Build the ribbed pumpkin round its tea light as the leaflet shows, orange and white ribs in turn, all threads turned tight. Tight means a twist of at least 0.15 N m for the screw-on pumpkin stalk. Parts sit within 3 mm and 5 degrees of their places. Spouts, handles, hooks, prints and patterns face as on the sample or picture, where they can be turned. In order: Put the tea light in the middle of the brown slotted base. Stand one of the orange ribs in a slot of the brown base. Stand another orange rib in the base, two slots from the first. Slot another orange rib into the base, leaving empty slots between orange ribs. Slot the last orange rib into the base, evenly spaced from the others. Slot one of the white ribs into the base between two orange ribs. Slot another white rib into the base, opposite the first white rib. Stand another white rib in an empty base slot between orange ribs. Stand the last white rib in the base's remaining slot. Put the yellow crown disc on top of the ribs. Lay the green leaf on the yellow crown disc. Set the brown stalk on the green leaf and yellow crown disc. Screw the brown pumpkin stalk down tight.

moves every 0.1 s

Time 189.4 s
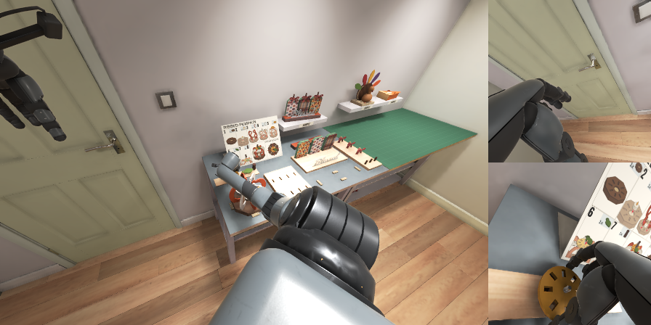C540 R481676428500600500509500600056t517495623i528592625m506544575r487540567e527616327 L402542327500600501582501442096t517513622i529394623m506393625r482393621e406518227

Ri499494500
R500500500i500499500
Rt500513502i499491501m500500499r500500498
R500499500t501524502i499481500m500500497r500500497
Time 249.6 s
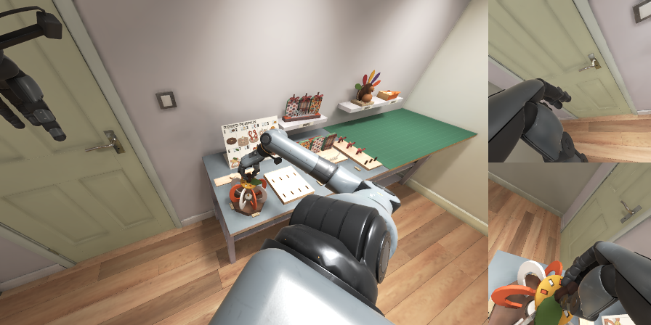C540 R504638384500600499400500498012t514532623i525559624m506563624r487541558e582592318 L402542327500600500582500442096t517513622i529394623m506393625r482393621e406518227

Rt511531486i499485494r500501499
hold
hold
R500501500500504500500t512533485i499484493m500483492
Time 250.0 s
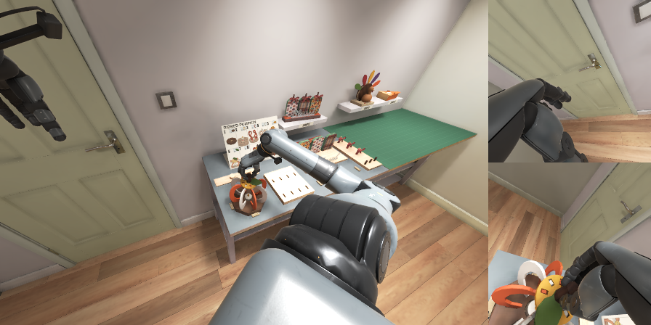C540 R504638385500600500400500498012t514532623i525559624m506563624r486542557e582592318 L402542327500600501582501442096t517513622i529394623m506393625r482393621e406518228

R500502500500510500500
R500502499500511500500
hold
hold
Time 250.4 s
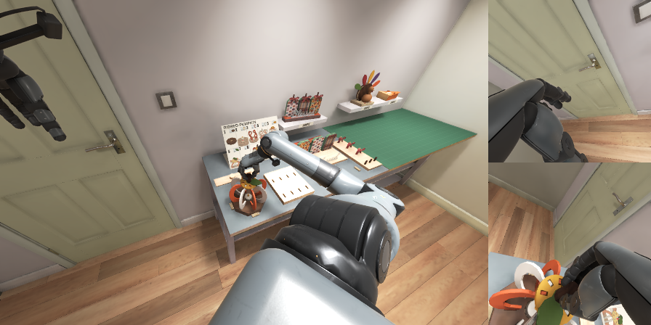C540 R504638385500600500400500508012t514532623i525559624m506563624r486542557e583593316 L402542327500600501582501442096t517513622i529394623m506393625r482393621e406518228

R500502500500499500500
R500502500500487500500t513529488i499487495m500486494
R500502500499476500500t510520493i499491497m500490496
R500501500499481500500t502507498i500496499m500497499
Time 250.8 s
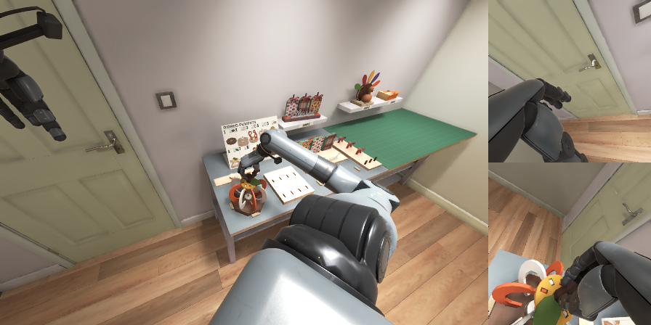C540 R504638385500600500401500490013t516532623i525560625m506562624r486542557e581592320 L402542327500600501582501442096t517513622i529394623m506393625r482393621e406518228

Rt497500500i500499500m500501500
R500501499500499500500t497499499i500500499m500502500
R500502499500499500500t498499499i500501499m500503500
R500502500500498500500t499499499i500502499m500503500
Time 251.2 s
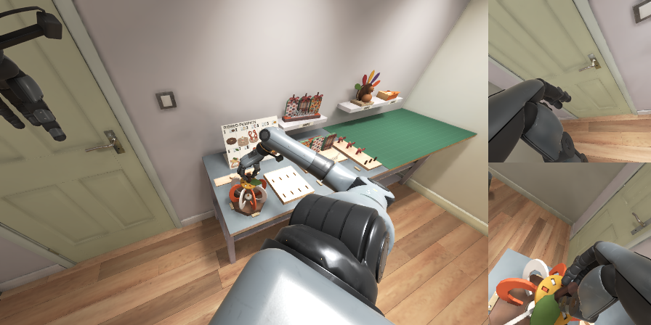C540 R504638385500600500401500483017t514529623i525562624m506565624r486542557e580591322 L402542327500600501582501442096t517513622i529394623m506393625r482393621e406518228

R500502501500496500500t500495500i501507500m500506500r500499502
R500502501500492500500t501488501i501512501m500511501r500499505
R500502500500490500500t502484501i501516501m500515501r500499505
R500502500500490500500t502484500i502517500m500517500r500499506
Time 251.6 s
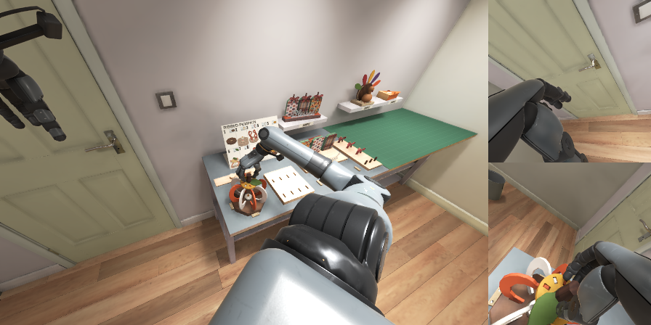C540 R504639385500600500404500473040t515518623i526574625m506576625r487541561e578591323 L402542327500600501582501442096t517513622i529394623m506393625r482393621e406518227

R500502500500490500500t501484500i502517500m500518500r500499505
R500502500500489500500t501485500i502516500m500516500r500499504
R500502500500489500500m500509500
R500503500500489500500m500502500r500500501
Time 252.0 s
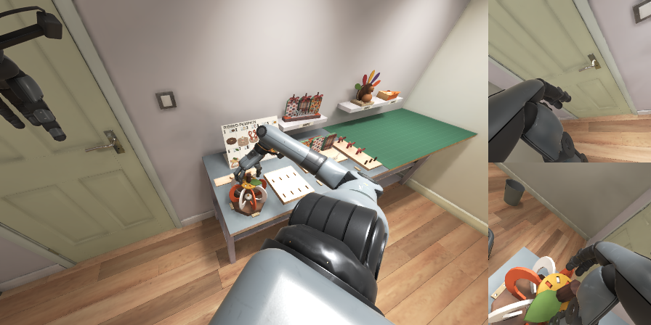C540 R504640385500600500409500458078t517500624i528594625m506596625r487540566e576591326 L402542327500600501582501442096t517513622i529394623m506393625r482393621e406518227

R501503500500488500500
R500502500500488500500
R500502500500488499500
R500501501500490500500
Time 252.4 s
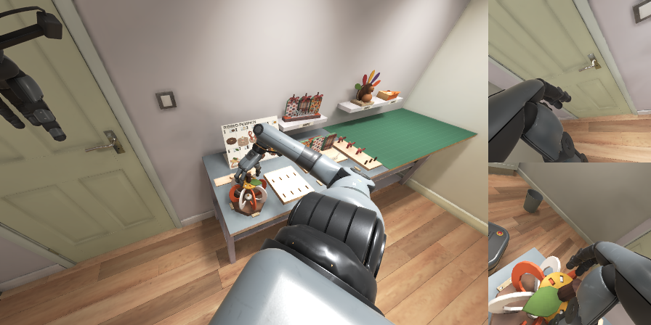C540 R505641385500600500418500443080t517498623i528595625m506595625r487540566e572590330 L402542327500600501582501442096t517513622i529394623m506393625r482393621e406518227

R500501500500493500500
hold
R500501500500499500500
R500503500
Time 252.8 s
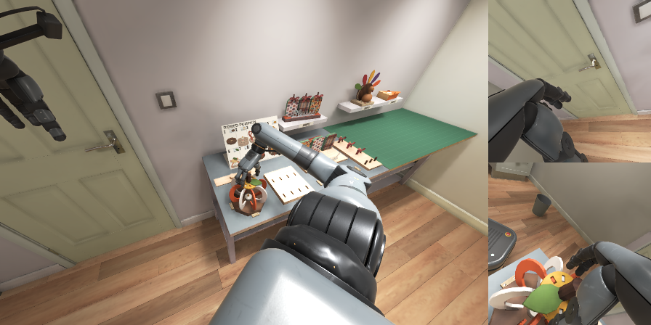C540 R505641385500600500422500438080t517498623i528595625m506595625r487540566e571590331 L402542327500600501582501442096t517513622i529394623m506393625r482393621e406518227

R500505499
R500507499
R500508500t500504500i500498500m500498500
R500506500t500506500i500496500m500496500
